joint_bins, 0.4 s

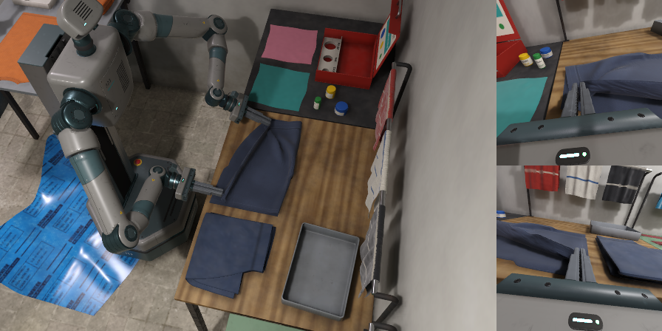R joints 45 45 -106 125 -47 -91 105, 554 -200 842, 99 0 -14, 0 -100 0, 2. L joints 57 43 -94 118 -11 -76 96, 669 191 844, 90 0 -43, 0 -100 0, 6. Torso joints 713. Base. Camera 902 -1049 2436, -14 53 -84, 97 22 -2

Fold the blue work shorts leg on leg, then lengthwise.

124 127 126 123 116 126 131 0 127 128 128 128 127 128 128 14 128 128 128 128
